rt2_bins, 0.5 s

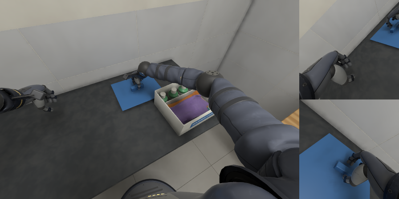R 721 -95 43, 0 0 -100, 98 21 0, 41, tips 15 21 124, 23 77 125, 7 76 125, -10 40 65, -22 39 59. L 522 287 211, 13 -1 -99, -99 6 -13, 28, tips 15 -25 124, 21 -68 125, 4 -68 126, -12 -69 122, -28 -71 109. Base. Head -15 50. Camera 125 -20 607, 62 -17 -77, -26 -97 0

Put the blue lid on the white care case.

0 128 128 118 128 128 128 172 128 130 128 128 125 128 128 126 128 128 128 128 128 128 127 128 128 128 128 128 128 179 128 128 128 128 128 128 128 128 128 128 128 128 128 128 128 128 128 128 128 128
